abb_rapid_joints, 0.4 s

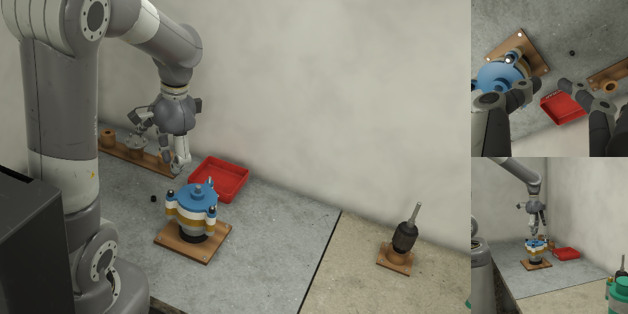R joints 1 -2 5 126 -18 67 -68, 432 32 169, 0 0 -100, 59 81 0, 24, tips 0 -24 175, 30 125 157, 0 23 178, -30 125 157. Torso joints 654. Camera -376 -415 853, 77 28 -58, 41 -90 11
MoveAbsJ [0.6,-2.3,5.3,125.6,-17.7,66.6,-67.8], vmax, fine, tool0;
g_MoveTo 23.8;
Set_thumb [0.0,-24.4,175.3];
Set_index [30.3,124.8,156.8];
Set_middle [0.0,22.7,178.0];
Set_ring [-30.3,124.8,156.8];
Set_torso [654.5];

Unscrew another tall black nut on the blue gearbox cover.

MoveAbsJ [4.6,-5.2,4.2,126.9,-18.5,68.9,-24.5], vmax, fine, tool0;
g_MoveTo 24.3;
Set_thumb [0.0,-24.6,175.3];
Set_index [30.3,125.5,156.0];
Set_middle [0.0,23.6,178.2];
